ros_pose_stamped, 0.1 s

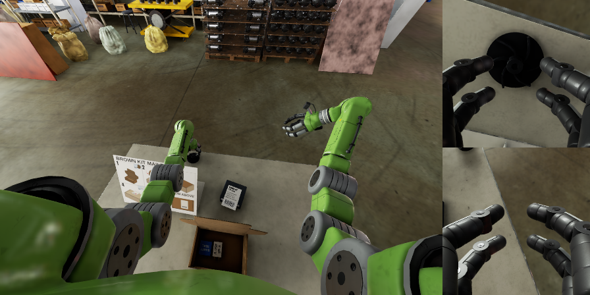R 658 -242 327, 23 64 -73, 94 -34 0, 22, tips 18 -19 146, 18 19 146, -18 19 146, -18 -19 146. L 608 274 64, 6 2 -100, 26 -97 0, 45, tips 19 31 146, 18 -31 147, -18 -31 146, -18 31 146. Base. Camera 107 10 861, 58 9 -81, 14 -99 0
right_pose: {position: {x: 0.6580, y: -0.2416, z: 0.3268}, orientation: {x: -0.760, y: -0.535, z: -0.303, w: 0.211}}
right_gripper: {position: 0.0216}
right_thumb: {thumb_x: 0.0184, thumb_y: -0.0190, thumb_z: 0.1465}
right_index: {index_x: 0.0184, index_y: 0.0186, index_z: 0.1465}
right_middle: {middle_x: -0.0184, middle_y: 0.0189, middle_z: 0.1464}
right_ring: {ring_x: -0.0184, ring_y: -0.0193, ring_z: 0.1464}
left_pose: {position: {x: 0.6078, y: 0.2738, z: 0.0637}, orientation: {x: -0.991, y: -0.131, z: -0.031, w: 0.006}}
left_gripper: {position: 0.0454}
left_thumb: {thumb_x: 0.0187, thumb_y: 0.0307, thumb_z: 0.1465}
left_index: {index_x: 0.0184, index_y: -0.0306, index_z: 0.1468}
left_middle: {middle_x: -0.0184, middle_y: -0.0306, middle_z: 0.1462}
left_ring: {ring_x: -0.0184, ring_y: 0.0306, ring_z: 0.1465}
base: {forward: 0.0000, left: 0.0000, turn_left: 0.000}

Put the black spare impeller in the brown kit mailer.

right_pose: {position: {x: 0.6582, y: -0.2414, z: 0.3266}, orientation: {x: -0.761, y: -0.534, z: -0.302, w: 0.212}}
right_gripper: {position: 0.0214}
right_thumb: {thumb_x: 0.0184, thumb_y: -0.0192, thumb_z: 0.1463}
right_index: {index_x: 0.0184, index_y: 0.0189, index_z: 0.1466}
right_middle: {middle_x: -0.0184, middle_y: 0.0188, middle_z: 0.1466}
right_ring: {ring_x: -0.0184, ring_y: -0.0196, ring_z: 0.1465}
left_pose: {position: {x: 0.6088, y: 0.2744, z: 0.0383}, orientation: {x: -0.991, y: -0.131, z: 0.001, w: 0.002}}
left_gripper: {position: 0.0455}
left_thumb: {thumb_x: 0.0188, thumb_y: 0.0308, thumb_z: 0.1464}
left_index: {index_x: 0.0184, index_y: -0.0299, index_z: 0.1467}
left_middle: {middle_x: -0.0184, middle_y: -0.0308, middle_z: 0.1462}
left_ring: {ring_x: -0.0184, ring_y: 0.0307, ring_z: 0.1464}
base: {forward: 0.0001, left: 0.0000, turn_left: 0.000}
